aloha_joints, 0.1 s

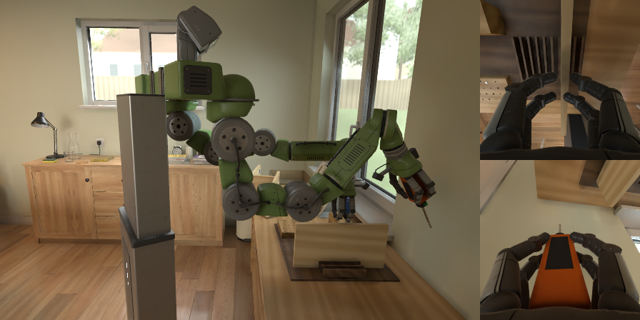R joints 25 8 66 68 56 -138 -40, 589 -420 1102, 53 -19 -83, 34 94 1, 29, tips 19 -22 145, 18 23 144, -18 26 146, -18 -25 146. L joints -38 56 35 1 37 -113 134, 567 -181 945, 0 1 -100, -51 -86 -1, 19, tips 18 22 145, 18 -13 144, -18 -14 144, -18 14 144. Torso joints 687. Base. Camera -261 -839 1362, 49 85 -20, 87 -50 1
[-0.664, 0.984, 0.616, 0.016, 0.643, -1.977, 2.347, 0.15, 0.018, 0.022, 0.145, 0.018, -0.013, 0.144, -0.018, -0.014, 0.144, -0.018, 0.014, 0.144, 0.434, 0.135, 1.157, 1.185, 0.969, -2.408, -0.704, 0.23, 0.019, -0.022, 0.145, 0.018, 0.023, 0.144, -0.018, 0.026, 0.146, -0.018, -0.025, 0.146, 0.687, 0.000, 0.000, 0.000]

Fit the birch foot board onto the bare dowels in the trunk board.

[-0.675, 0.985, 0.605, 0.018, 0.640, -1.953, 2.369, 0.10, 0.018, 0.019, 0.145, 0.018, -0.014, 0.144, -0.018, -0.015, 0.145, -0.018, 0.015, 0.144, 0.433, 0.134, 1.161, 1.184, 0.971, -2.411, -0.700, 0.11, 0.018, 0.012, 0.127, 0.020, -0.026, 0.108, -0.016, -0.024, 0.118, -0.016, 0.025, 0.115, 0.687, 0.000, 0.000, 0.000]
